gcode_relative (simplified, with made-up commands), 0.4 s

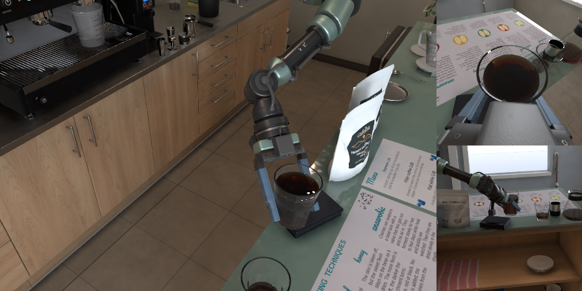R 585 42 81, 76 10 -64, 14 -99 0, 70. Camera 1022 -188 604, -77 15 -62, 19 98 1

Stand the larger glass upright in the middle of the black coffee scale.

G91 G1 X-32.9 Y43.9 Z-8.6 A-0.1 B0.2 C1.4 S59.8
